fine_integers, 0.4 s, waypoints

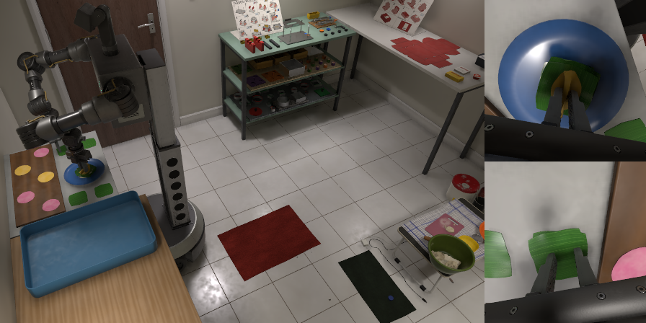R 397 -203 15, 0 0 -100, 96 27 0, 28. L 315 29 30, 0 0 -100, -75 66 0, 11. Base. Camera 184 1646 1376, -31 -67 -67, -91 42 1
39658,-20333,1471,18933,25034,9,2788,31490,2863,2996,-13026,28574,51,1143,0,0,0

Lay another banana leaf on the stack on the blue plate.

39730,-20390,1257,18954,25036,16,926,31508,2854,2680,-13019,28574,41,4743,-5,0,1
